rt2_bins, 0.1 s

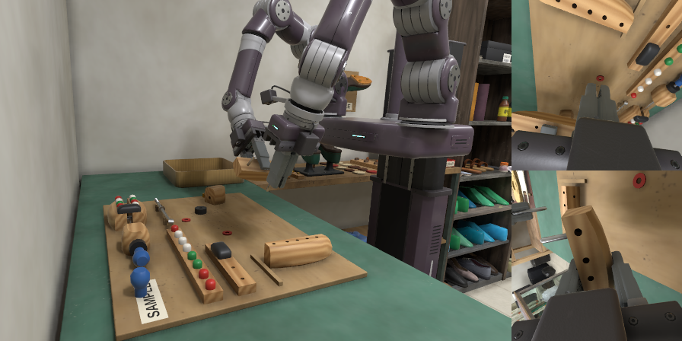R 425 39 144, 0 70 -71, 22 -69 -69, 38. L 469 198 160, 13 -36 -92, 99 16 7, 5. Base. Camera 778 733 298, -43 -88 -19, -90 44 3

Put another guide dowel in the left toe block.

0 128 128 128 128 128 128 178 120 122 133 118 139 153 255 128 128 128
